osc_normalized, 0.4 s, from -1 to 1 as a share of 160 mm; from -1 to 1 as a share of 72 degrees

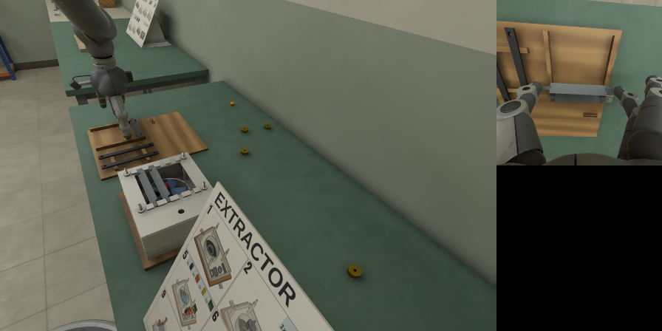R 475 459 53, 0 2 -100, 6 100 2, 134, tips 0 -81 176, 30 118 163, 0 76 178, -30 118 162. Base. Camera 344 -406 511, 48 62 -63, 81 -58 5

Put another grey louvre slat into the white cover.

[0.015, -0.333, 0.361, 0.000, 0.000, 0.000, -0.57, 0.000, 0.000, 0.000, 0.000, -0.030, 0.018, 0.000, 0.000, 0.000, 0.000, -0.038, 0.026, 0.000, 0.000, 0.000]
